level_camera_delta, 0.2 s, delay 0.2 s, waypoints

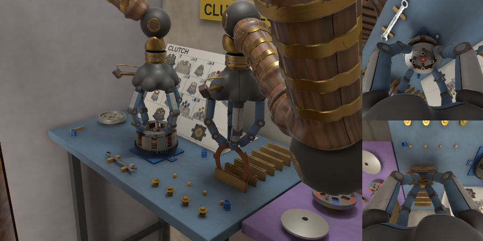R 132 360 795, 0 100 -1, 4 1 100, 25, tips 0 -22 179, 23 0 179, 0 23 179, -23 0 179. L -69 389 976, -1 100 0, -67 0 74, 84, tips 0 50 178, 52 1 178, 1 -53 179, -55 0 178. Base. Camera 1307, 0 36 93, 100 -1 0

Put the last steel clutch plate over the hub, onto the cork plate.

R500515500501499499499t500500500i500500500m500499500r500500500 L500516500500500500485t500484494i474499491m500527490r527500491 B500500500
